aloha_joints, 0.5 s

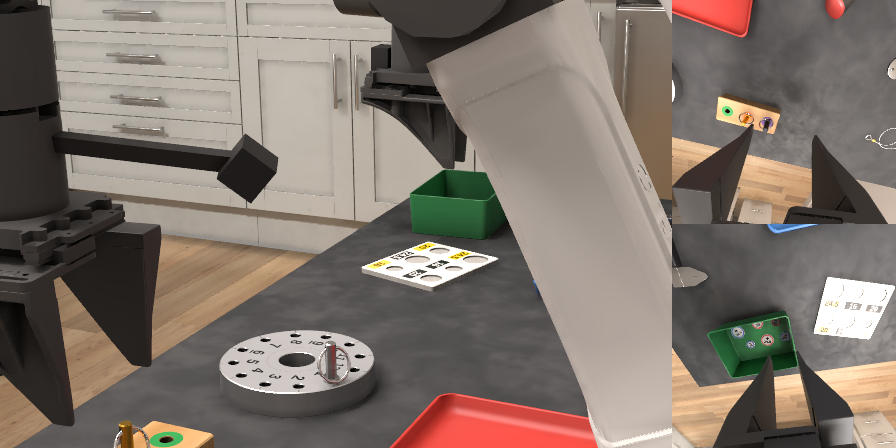R joints -12 29 74 75 90 -10, 416 -381 889, 3 0 -100, 2 100 0, 31. L joints 1 25 73 82 90 4, 398 294 922, -1 1 -100, -5 100 1, 75. Camera 55 748 1169, 39 -87 -29, -92 -40 -3
[0.013, 0.439, 1.283, 1.428, 1.578, 0.064, 1.00, -0.204, 0.512, 1.300, 1.300, 1.565, -0.182, 0.42]

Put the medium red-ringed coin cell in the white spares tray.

[0.013, 0.439, 1.283, 1.428, 1.578, 0.064, 1.00, -0.292, 0.601, 1.220, 1.301, 1.559, -0.285, 0.42]
